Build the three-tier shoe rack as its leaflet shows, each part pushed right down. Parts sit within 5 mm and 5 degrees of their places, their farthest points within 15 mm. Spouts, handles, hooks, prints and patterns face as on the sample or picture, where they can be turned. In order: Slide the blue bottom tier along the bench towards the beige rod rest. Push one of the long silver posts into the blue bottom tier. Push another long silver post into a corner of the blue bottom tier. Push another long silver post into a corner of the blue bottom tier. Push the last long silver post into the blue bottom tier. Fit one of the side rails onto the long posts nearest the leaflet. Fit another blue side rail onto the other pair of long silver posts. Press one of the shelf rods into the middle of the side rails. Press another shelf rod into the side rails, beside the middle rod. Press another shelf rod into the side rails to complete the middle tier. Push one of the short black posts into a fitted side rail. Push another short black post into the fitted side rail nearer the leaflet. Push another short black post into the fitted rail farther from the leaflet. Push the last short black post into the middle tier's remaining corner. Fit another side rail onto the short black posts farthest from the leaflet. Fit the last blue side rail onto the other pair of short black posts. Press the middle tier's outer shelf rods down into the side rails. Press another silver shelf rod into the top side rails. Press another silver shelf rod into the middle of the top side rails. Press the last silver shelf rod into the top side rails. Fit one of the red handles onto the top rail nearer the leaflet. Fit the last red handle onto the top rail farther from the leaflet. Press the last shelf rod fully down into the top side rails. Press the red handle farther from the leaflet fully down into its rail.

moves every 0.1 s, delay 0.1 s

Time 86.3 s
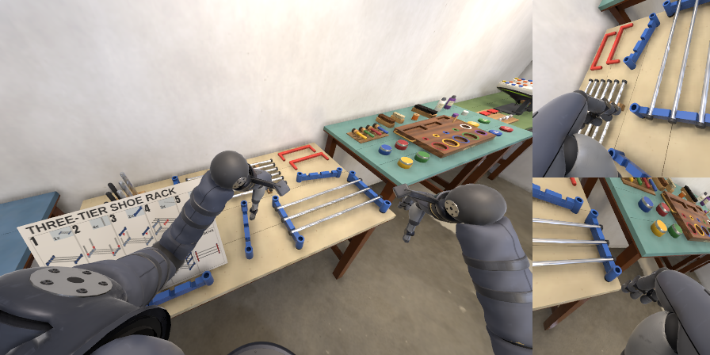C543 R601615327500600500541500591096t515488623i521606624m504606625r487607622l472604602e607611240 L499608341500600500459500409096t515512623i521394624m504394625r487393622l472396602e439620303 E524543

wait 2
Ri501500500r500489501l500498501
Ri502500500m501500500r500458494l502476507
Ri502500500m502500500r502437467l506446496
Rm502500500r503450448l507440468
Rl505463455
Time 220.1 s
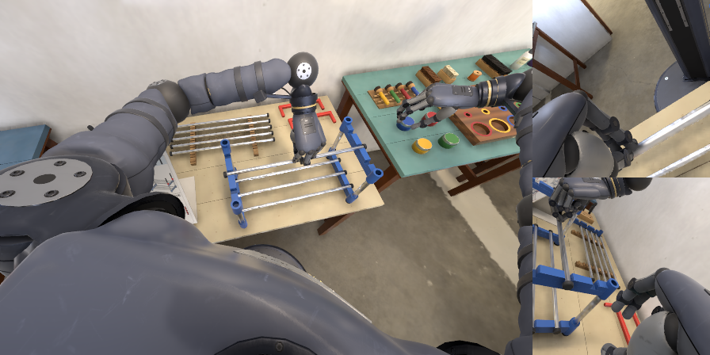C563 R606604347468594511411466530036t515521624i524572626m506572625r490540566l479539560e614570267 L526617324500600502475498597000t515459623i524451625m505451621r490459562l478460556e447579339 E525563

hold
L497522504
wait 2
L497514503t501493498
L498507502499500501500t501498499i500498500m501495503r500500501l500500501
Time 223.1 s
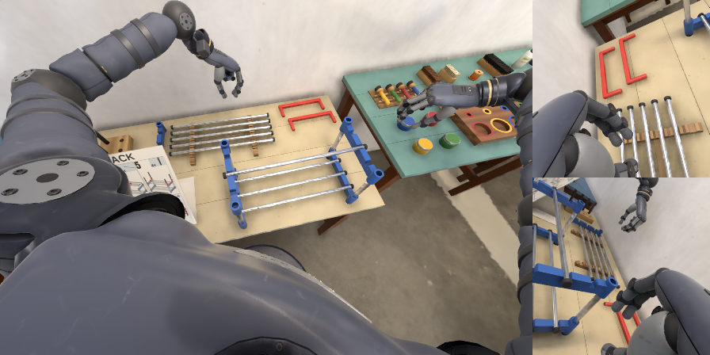C564 R606604346467594511411466530036t515521624i524572626m506572625r490540566l479539560e614570266 L471612386494598482418484445021t515471624i524435625m506435625r490460566l478460560e401563323 E525563

L479520524500473504500e499498500
L478527525500473503500e502501502
L479531524500473503500
L483535519499473503500
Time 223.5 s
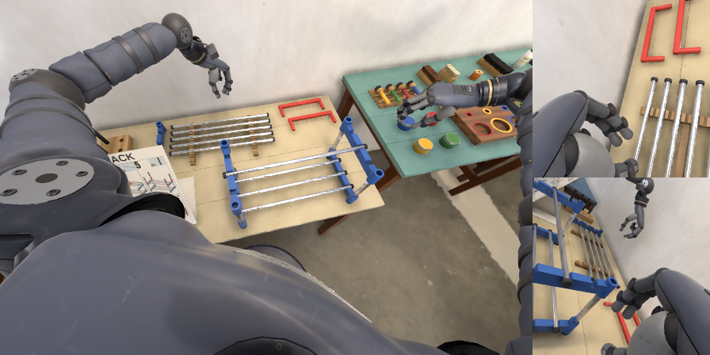C564 R606604346468594511411466530036t515521624i524572626m506572625r490540566l479539560e614570266 L462622397497598479448480417021t515471624i524435625m506435625r490460566l478460560e402564324 E525563

L485537517500473503500
L487539515500473504500
L488539514500473504500
L489538513500474503500
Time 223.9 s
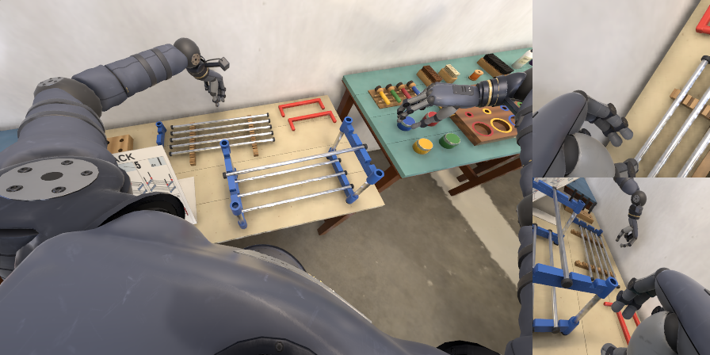C564 R606604346468594511411466530036t515521624i524572626m506572625r490540566l479539560e614570266 L456639404501597477487478403021t515471624i524435625m506435625r490460566l478460560e407570326 E525563

L490533511500476503500
L493527507500480503500
L496525503500488502500
L498524499
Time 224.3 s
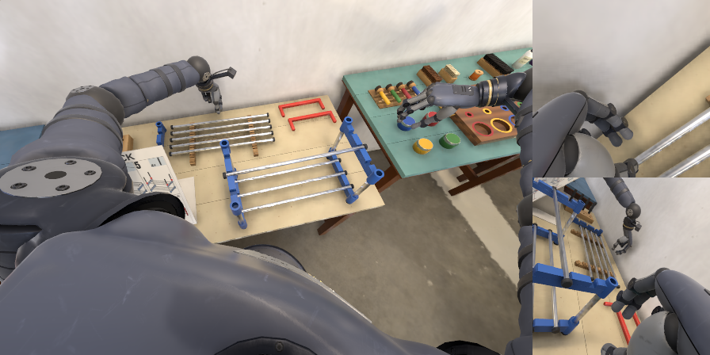C564 R606604346468594511411466530036t515521624i524572626m506572625r490540566l479539560e614570266 L453650407504597478514477404021t515471624i524435625m506435625r490460566l478460560e413575328 E525563

L499515499
L500505499
hold
hold
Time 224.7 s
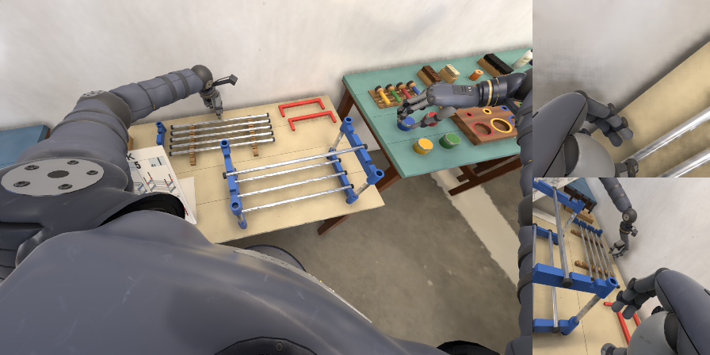C564 R606604346468594511411466530036t515521624i524572626m506572625r490540566l479539560e614570266 L452656407504597477516477404021t515471624i524435625m506435625r490460566l478460560e415578328 E525563

hold
hold
L500509498
L500518496
L501519495
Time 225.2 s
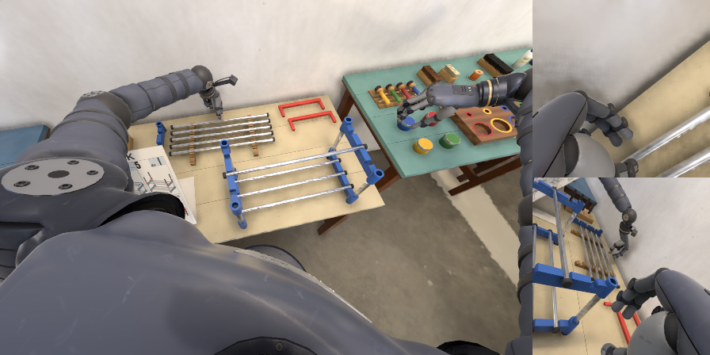C564 R606604346467594511411466530036t515521624i524572626m506572625r490540566l479539560e614570266 L452658406504597477516477404021t515471624i524435625m506435625r490460566l478460560e416579327 E525563

L501514496
L500509497
L500503499
hold
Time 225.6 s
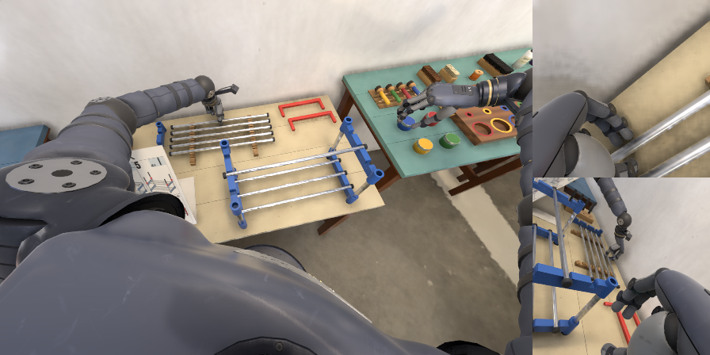C564 R606604346467594511411466530036t515521624i524572626m506572625r490540566l479539560e614570266 L452664405504597477516477404021t515471624i524435625m506435625r490460566l478460560e417581327 E525563

hold
hold
hold
L501499500
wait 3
Lt500495500i500505500m500505500
hold
Li500505500m500505500
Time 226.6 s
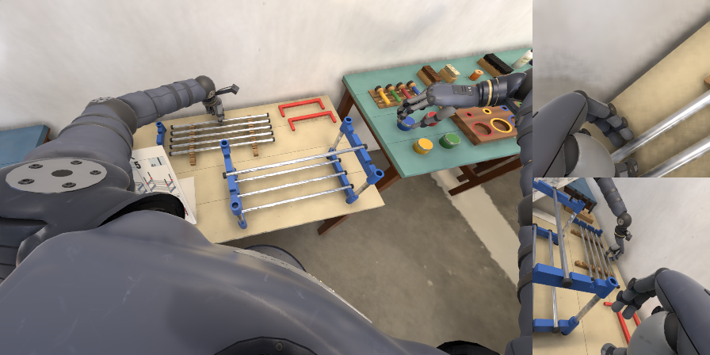C564 R606604346467594511411466530036t515521624i524572626m506572625r490540566l479539560e614570266 L453663405504597478516477404016t515469624i524438625m506438626r490460566l478460560e417581327 E525563

Lt500496500i500505500m500505500
Lt500496500i500505500m500505500
Lt500501500i499501500m500503500
Lt500495498i499502499m500502498
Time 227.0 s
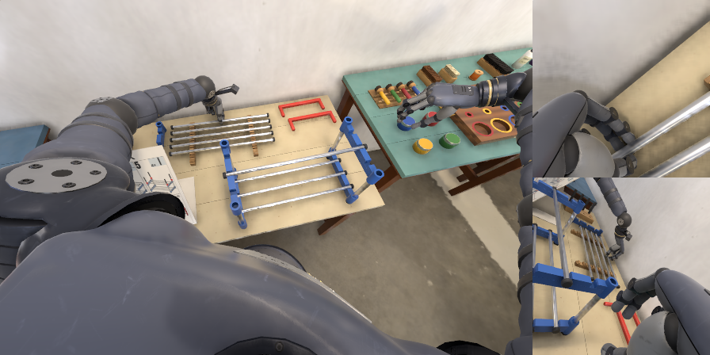C564 R606604346467594511411466530036t515521624i524572626m506572625r490540566l479539560e614570266 L453663405504597478516477404009t515466625i524442626m506442626r490460566l478460560e417581327 E525563

Lt501490497i499503499m500503498r500500498l500500498
Lt501487496i499505498m500504497r500500497l501500497
Lr500500497
Li499506498m499506498r500500497l501499498
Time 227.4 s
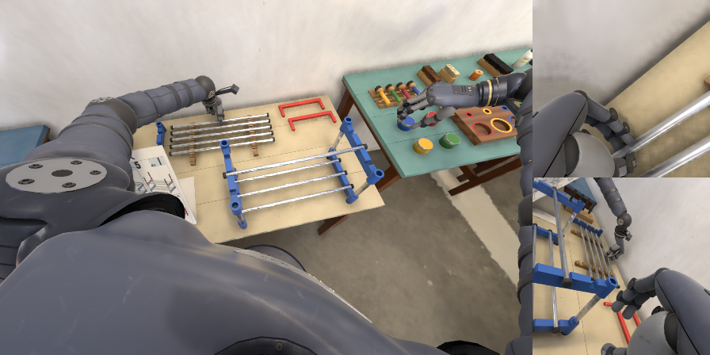C564 R606604346467594511411466530036t515521624i524572626m506572625r490540566l479539560e614570266 L453664405504597478516477404008t515465624i524442625m507442625r490460564l479460557e417581327 E525563

Lr500500497l501500498
Lr500500497l500500498
hold
Lr500499497l500500498
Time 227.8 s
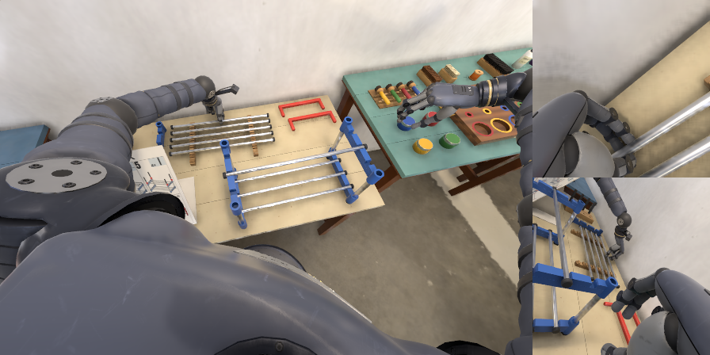C564 R606604346467594511411466530036t515521624i524572626m506572625r490540566l479539560e614570266 L453664405504597478516477404008t515465624i524443625m506443626r490460561l479460555e417581327 E525563

L500493500
L500481500r500499498l500499498e492488501
L502469498
L506464494501500500500r500499498l500499498
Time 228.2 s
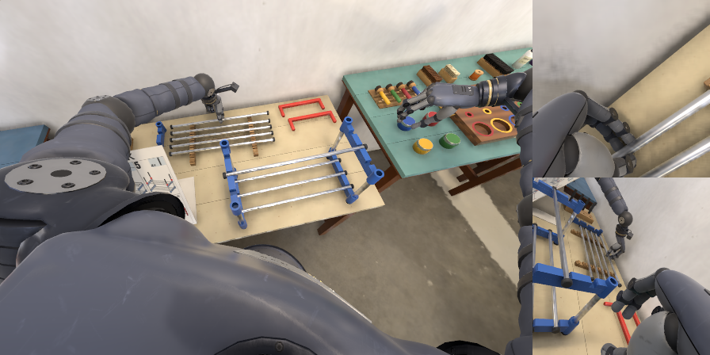C564 R606604346467594511411466530036t515521624i524572626m506572625r490540566l479539560e614570266 L453660405504597478516477404008t515465624i524443625m506443626r490459558l479460553e415579327 E525563

L511459489502500501500
L515453485502499501500
L518449482502499500500r499498499
L520448481503499500500
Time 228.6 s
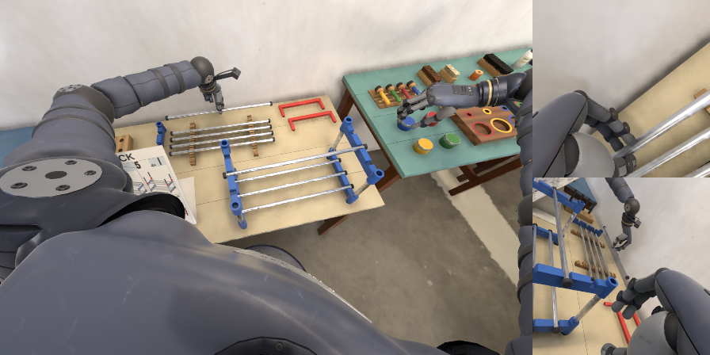C564 R606604346467594511411466530036t515521624i524572626m506572625r490540566l479539560e614570266 L457642401503598481516480403008t515465624i524443625m506443626r490458556l478459551e408572326 E525563

L522448479503499501500
L524451476502499501500e498485503
L529457473502499501500e502488505
L534464468502500500500e507493507
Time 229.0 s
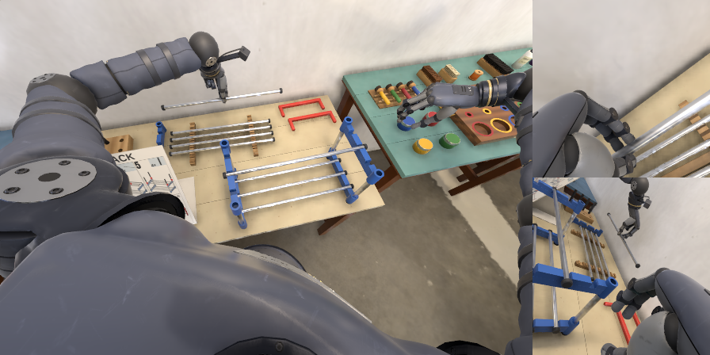C564 R606604346467594511411466530036t515521624i524572626m506572625r490540566l479539560e614570266 L466620392503599485518485403008t515465624i524443625m506443626r490457556l478459551e405565325 E525563

L539473464503500500500e512500509
L541482461503499501500e520503513
L543490460503499501500
L544496459502499501500
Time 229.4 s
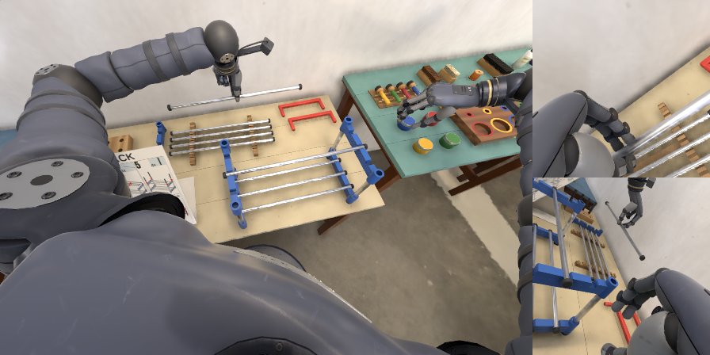C564 R606604346468594511411466530036t515521624i524572626m506572625r490540566l479539560e614570266 L482608377502600491519490402008t515465624i524443625m506443626r490457556l478459551e410564329 E525563

L544500458502499501500
L543500459502499500500e541511515
L543500459502499500500e545498517
L544500459503500501500e549482520
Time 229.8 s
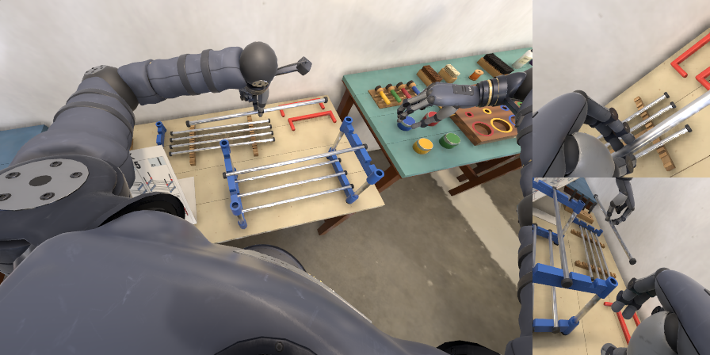C564 R606604346468594511411466530036t515521624i524572626m506572625r490540566l479539560e614570266 L500607359501600495521495402008t515465624i524443625m506443626r490457556l478459551e425569335 E525563

L541500460503500501500e553476517
L537501464502499501500e550475513
L528506473501499500500e541480507
L517514484e526488503
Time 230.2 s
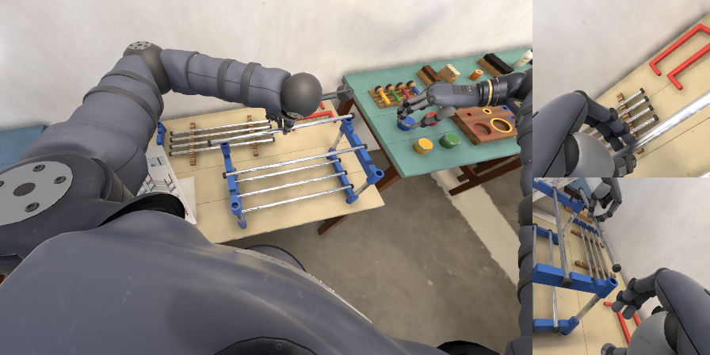C564 R606604346467594511411466530036t515521624i524572626m506572625r490540566l479539560e614570266 L520608340500600500522500402008t515465624i524443625m506443626r490457556l478459551e451559343 E525563

L507514492e512494501
L502507497
L500501500
hold
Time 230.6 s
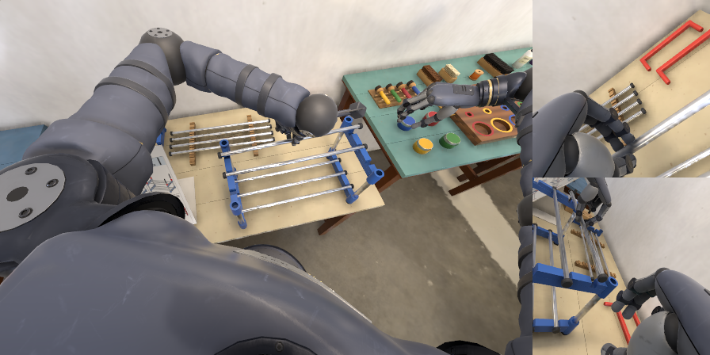C564 R606604346468594511411466530036t515521624i524572626m506572625r490540566l479539560e614570266 L523612337500600500522500403008t515465624i524443625m506443626r490457556l478459551e455557343 E525563

hold
L500506502500501501500e502497500
L501511503e503497500
L501512502500500501500e504498500
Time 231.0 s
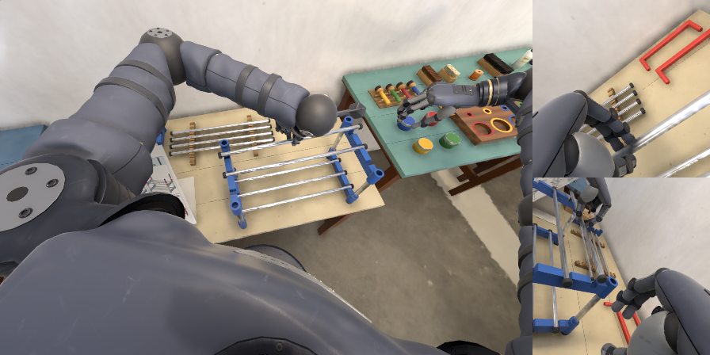C564 R606604346467594511411466530036t515521624i524572626m506572625r490540566l479539560e614570266 L523613337500600500522500402008t515465624i524443625m506443626r490457556l478459551e455557343 E525563

L500511500e503499500
L499506500e501499500
Le500499500
hold
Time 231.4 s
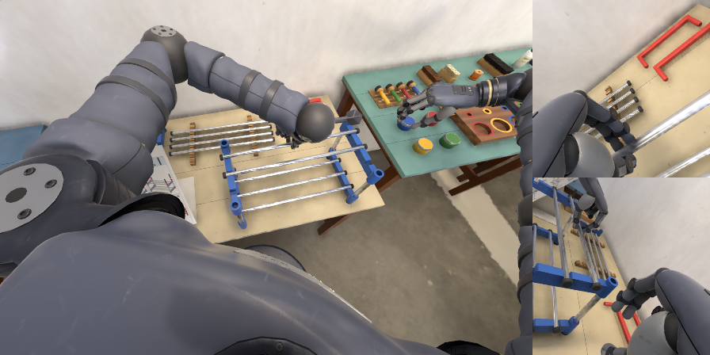C564 R606604346467594511411466530036t515521624i524572626m506572625r490540566l479539560e614570266 L523617338499600500522500402008t515465624i524443625m506443626r490457556l478459551e455556343 E525563

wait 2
L500501500t500491498i499504499m500504498
Lt500497499i500501499m500501499
Lt500501500i500499500m500499500
Lt500502500i500498500m500498500
Lt500503500i500497500m500497500
Lt500503500i500496500m500496500
Li500496500m500496500
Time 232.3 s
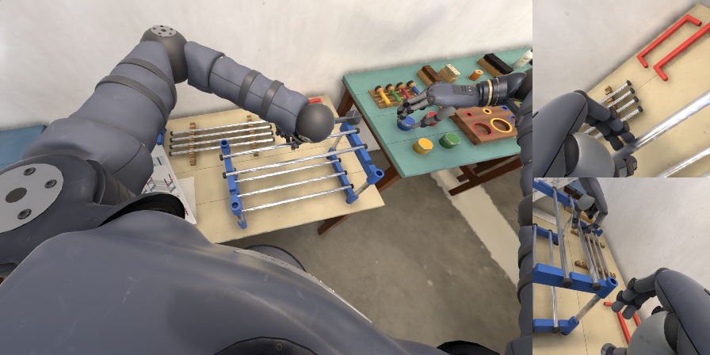C564 R606604346467594511411466530036t515521624i524572626m506572625r490540566l479539560e614570266 L523618338499600500522500402014t515468624i524440625m506440625r490457556l478459551e456556343 E525563

Lt500501500r500501502l501502503
Lr500502506l501502505
Lr500501504l500501504
L500499500r500501506l500500502
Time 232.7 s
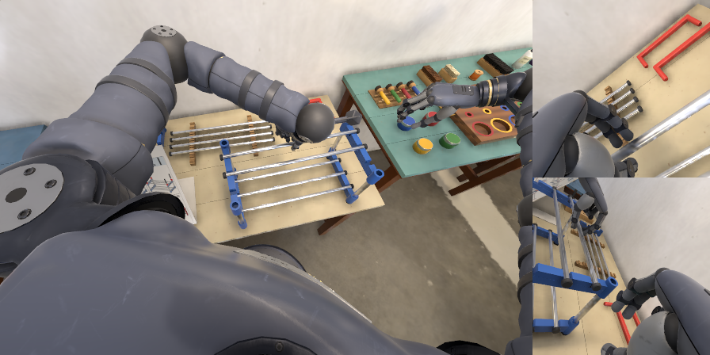C564 R606604346467594511411466530036t515521624i524572626m506572625r490540566l479539560e614570266 L523618338499600500522500402018t515470624i524437625m506437625r490459560l479461555e456556343 E525563

L500496499r500501505l500500502e500494501
L500492499e502488501
L500491499r500500502e502486501
L500492498r500500501l501500502e501488501
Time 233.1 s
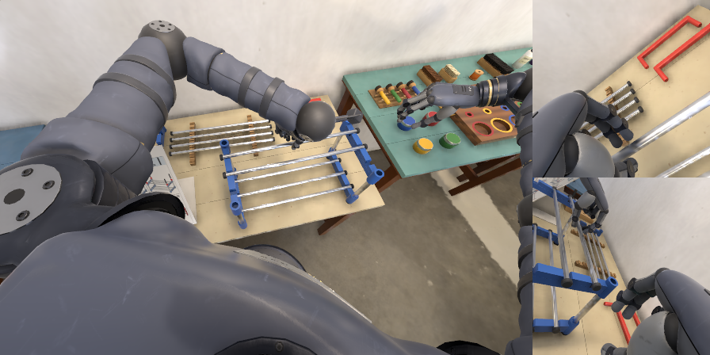C564 R606604346467594511411466530036t515521624i524572626m506572625r490540566l479539560e614570266 L523616338499600500522500402018t515470624i524437625m506437625r490460565l478461557e456554343 E525563

L500495499e502493500
hold
Ll500500501
hold
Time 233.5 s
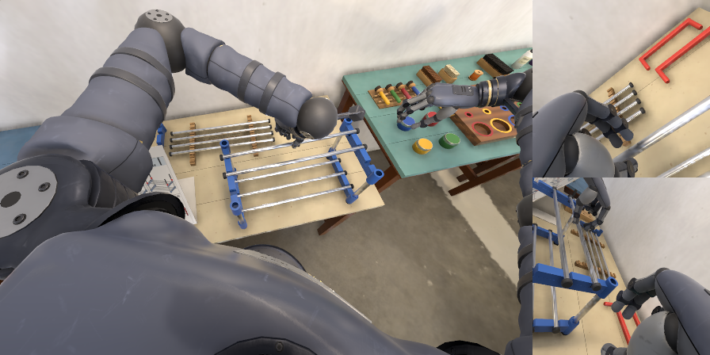C564 R606605346467594511411466530036t515521624i524572626m506572625r490540566l479539560e614570266 L523614338499600500522500402018t515470624i524437625m506437625r490460566l479461559e456551344 E525563

Lt500496500i500504500m500504500
Lt500495500i500505500m500505500
Lt500495500i500505500m500505500
Lt500495500i500506500m500505500
Lt500495500i500505500m500505500
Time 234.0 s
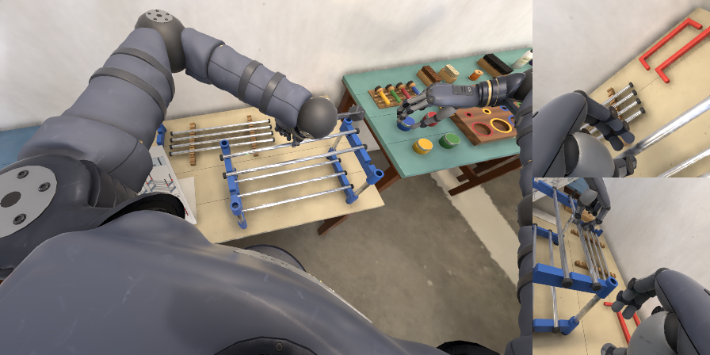C564 R606605346467594511411466530036t515521624i524572626m506572625r490540566l479539560e614570266 L523614338499600500522500402009t515465624i524441626m506441626r490460566l478461559e456551344 E525563

Lt500495500i500506500m500506500
Lt500495500i500505500m500505500
Lt500499499i500502499m500501499
Lt501487495i498508497m500507496r500500499l500500499
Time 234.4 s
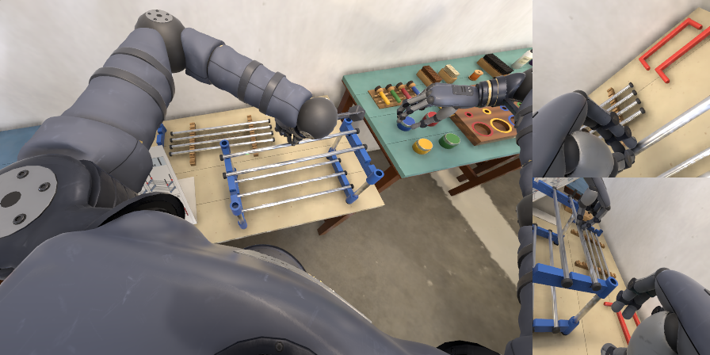C564 R606605346467594511411466530036t515521624i524572626m506572625r490540566l479539560e614570266 L523614338499600500522500402000t515459625i524448626m506448626r490460566l478461559e456551344 E525563

Lt504471486i496515493m499515492r500500497l501500498
Lt505466482i495517492m498517491l501499497
Lt503476489i495511495m499512494r500500497
Lt501491496i496504498m500505497r500500497l501499498
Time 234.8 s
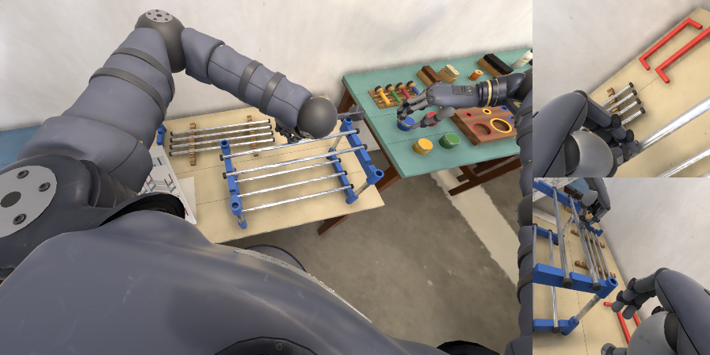C564 R606605346467594511411466530036t515521624i524572626m506572625r490540566l479539560e614570266 L523614338499600500522500402000t516449621i526454624m505453623r490460563l479461557e456551344 E525563

L500504500t499500499i499501500m499500500r500500497l500500498
L500508499t498506501i500499501m500497502r500500497l500500498e503498500
L499512499r500499497l500500498e504495500
L499516499499500501500i501498501m500498502l500499498e504498500
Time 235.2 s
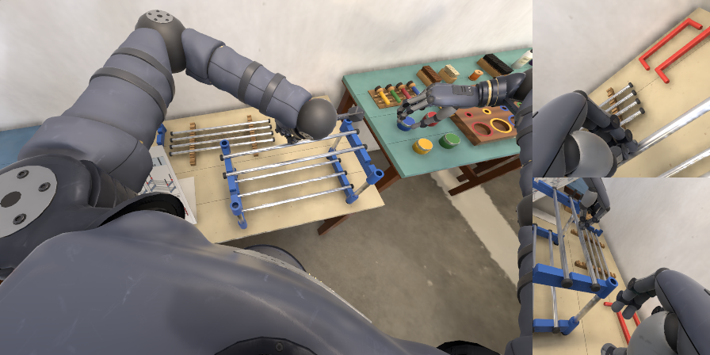C564 R606604346468594511411466530036t515521624i524572626m506572625r490540566l479539560e614570266 L523615338499600500522500402000t515451621i524452625m505453623r490460560l479460554e457550344 E525563

L498520498498500502500t498504501m500497502r500499500l500499500e503505500
L497523498497500503500t498504500m499496502l500500501e502510500
L497524498t500487494i499505498m499504498r500500502e502511500
Lt503472483i496513493m499512492r500500501
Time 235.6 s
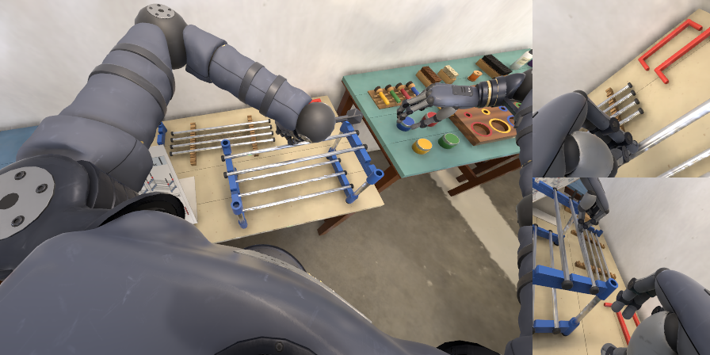C563 R606604347468594511411466530036t515521624i524572626m506572625r490540566l479539560e614570267 L524616339500600501522501403000t515453621i524453625m505454623r490459559l478459554e458549345 E525563

L497524497t506463475i494516490m499515489r500499499l500500499
L496524496496501504500i495517490r500499498l500499498
Lt507470480i498517490m499508497r500499497
L498514495t506474483i497516491m499505501
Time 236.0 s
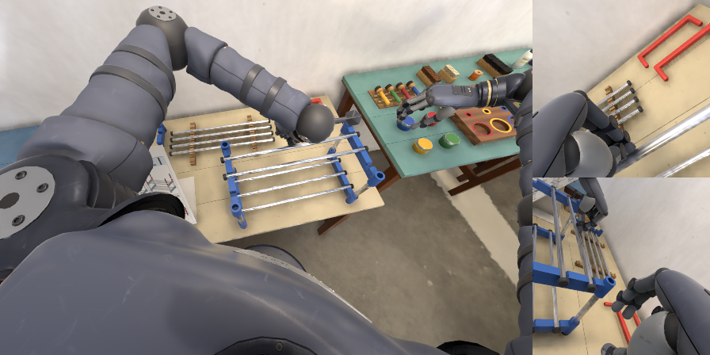C564 R606604346467594511411466530036t515521624i524572626m506572625r490540566l479539560e614570266 L523618339499600500522500403000t514448619i522453624m505460615r490458559l478459553e458550344 E525563

L498508495499501501500t504484491i499508495m500498504r500500501l501501501
L499501497500501500500t502505501i501494500m501485508l501503503
L500494498501500499500t501522505i501486501m501480508r500501505l501502506
L501487499t499525505i501485502m501479508
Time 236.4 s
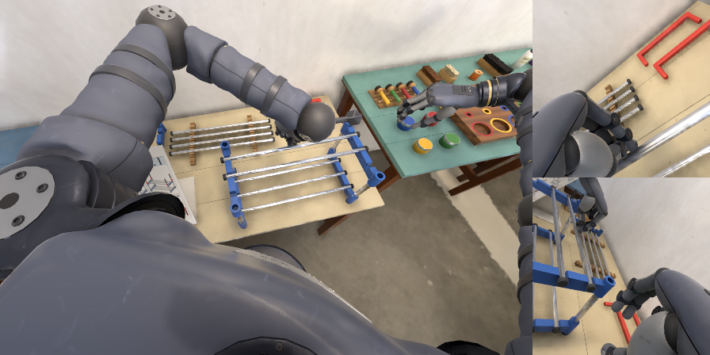C564 R606604346467594511411466530036t515521624i524572626m506572625r490540566l479539560e614570266 L523618338498600498522499402000t515447619i525451624m505458617r490458558l479460553e458549344 E525563

L500478501i502487502m500479508l500500504
L496475504500501499500i500494501r500500502e493475499
L482483516496501498500i499498500m500496501e472472498
L468493529491501498500i498500499m501499500r500500502l500500501e448485496
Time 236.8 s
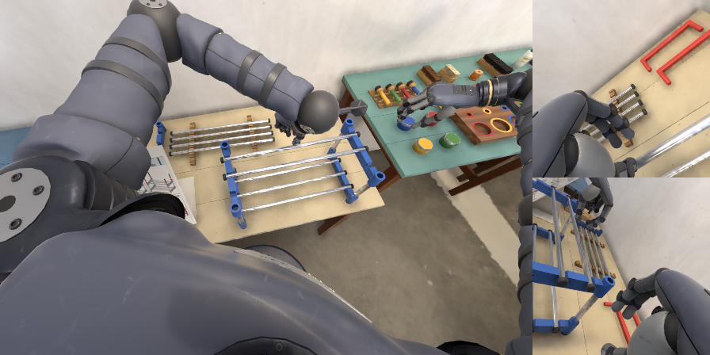C564 R606604346467594511411466530036t515521624i524572626m506572625r490540566l479539560e614570266 L522610338499600499521500402020t514471624i526435626m505436625r490459563l479461559e456543344 E525563

L458499537488501497500t501500501m501500500e432501492
L453501541489501496500i499500500e433509486
L453500541491501496500r500501501e440506482
L454500540492501496500e447503479
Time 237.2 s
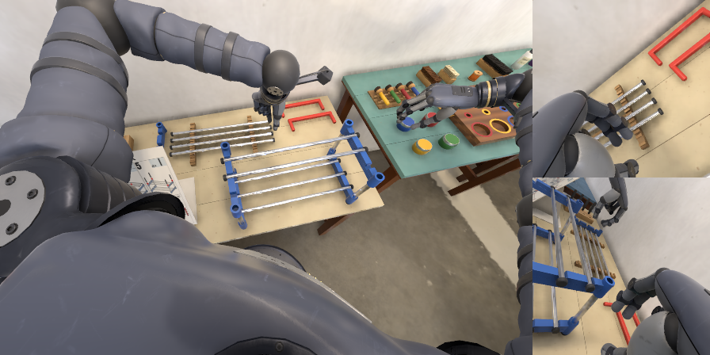C564 R606605346468594511411466530036t515521624i524572626m506572625r490540566l479539560e614570266 L504609355504598482519482404022t515472625i524435625m506435625r490459565l478461560e424542338 E525563

L455499540494501496500r500501501
L454501540495501496500
L455505540496501496500
L455512539497501497500
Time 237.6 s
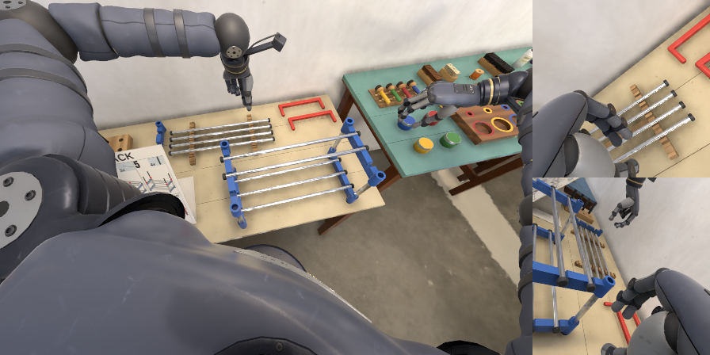C564 R606603346467594511411466530036t515521624i524572626m506572625r490540566l479539560e614569266 L484607372510596473517472406022t515471625i523435625m506435625r490460566l479461560e408544330 E525563

L458521536e487506491
L462530533e492507495
L468539528502500500500e499512499
L473547524503500501500e503514502
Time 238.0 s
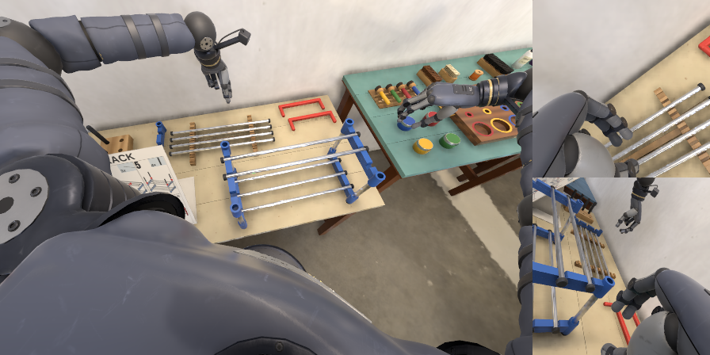C564 R606604346467594511411466530036t515521624i524572626m506572625r490540566l479539560e614570266 L469616386512595471515469406022t515471625i523435625m506435625r490460566l479461560e404547328 E525563

L477551520504501503500e508515505
L481552517504501504500e511518507
L484549514504501505500e514517508
L488543511504501505500
